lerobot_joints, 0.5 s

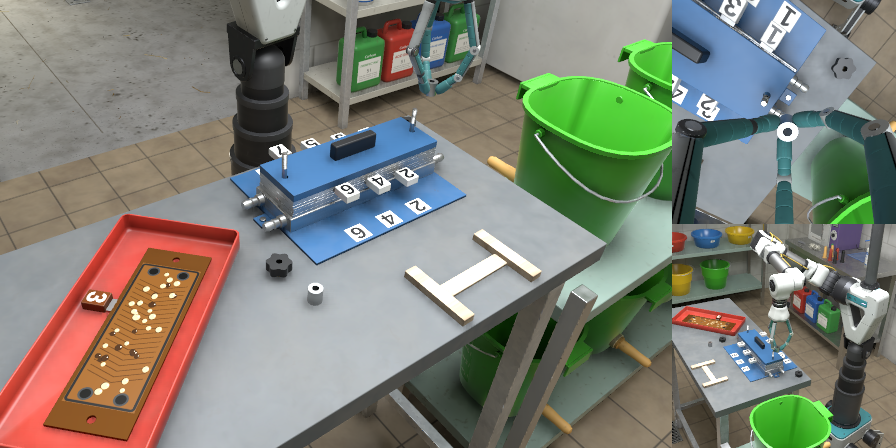R joints 131 34 -106 120 118 -80 -7, 491 -68 145, 0 1 -100, 8 100 1, 13, tips 0 -10 198, 13 8 199, -11 7 199. Torso joints 285. Base. Camera 987 -841 587, -51 58 -63, 72 69 7
{"j1.pos": 131.0, "j2.pos": 34.5, "j3.pos": -106.5, "j4.pos": 119.6, "j5.pos": 117.8, "j6.pos": -80.4, "j7.pos": -6.9, "grip.pos": 8, "thumb_x.pos": 0.0, "thumb_y.pos": -10.4, "thumb_z.pos": 198.5, "index_x.pos": 13.3, "index_y.pos": 8.0, "index_z.pos": 199.0, "middle_x.pos": -11.3, "middle_y.pos": 6.9, "middle_z.pos": 198.8, "t1.pos": 284.9, "forward.pos": 0.0, "left.pos": 0.0, "turn_left.pos": 0.0}

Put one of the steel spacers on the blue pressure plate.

{"j1.pos": 131.0, "j2.pos": 38.0, "j3.pos": -107.9, "j4.pos": 122.1, "j5.pos": 116.5, "j6.pos": -80.7, "j7.pos": -8.1, "grip.pos": 0, "thumb_x.pos": 0.0, "thumb_y.pos": -1.4, "thumb_z.pos": 195.5, "index_x.pos": -1.9, "index_y.pos": -1.6, "index_z.pos": 192.5, "middle_x.pos": 3.7, "middle_y.pos": 0.9, "middle_z.pos": 192.8, "t1.pos": 285.0, "forward.pos": 0.0, "left.pos": 0.1, "turn_left.pos": 0.0}
